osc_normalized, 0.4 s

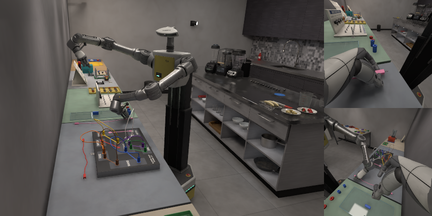R 554 -431 421, -41 19 -89, 42 91 1, 14, tips 16 29 122, 18 73 123, 7 47 80, -11 44 71. L 383 -126 13, -53 31 -79, 50 86 0, 0, tips 18 -38 121, 19 -62 123, 7 -47 75, -11 -44 67. Base. Camera 1652 1312 759, -72 -62 -32, -66 75 4

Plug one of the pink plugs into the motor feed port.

[0.000, 0.000, 0.000, 0.000, 0.000, 0.000, 0.72, 0.000, 0.000, 0.000, 0.000, 0.000, 0.000, 0.000, 0.000, 0.000, 0.000, 0.000, 0.000, 0.127, 0.146, 0.547, -0.222, -0.335, -0.062, 0.99, -0.015, 0.083, 0.058, -0.021, -0.069, 0.072, 0.000, 0.000, -0.022, 0.000, -0.007, -0.029, 0.000, 0.000, 0.000]
